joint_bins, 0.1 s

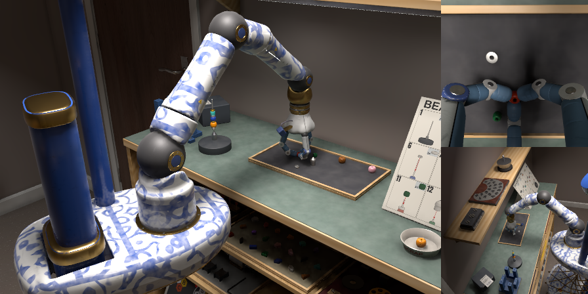R joints -20 39 -3 92 2 50 -64, 546 154 19, 0 -1 -100, 17 98 -1, 8, tips 0 -12 131, 11 6 132, -10 5 131. Torso joints 553. Base. Camera -231 -987 694, 37 83 -42, 90 -43 -5

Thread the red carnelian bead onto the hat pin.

126 121 128 127 127 136 131 0 128 128 128 128 128 128 128 128 128 128 128 128 128
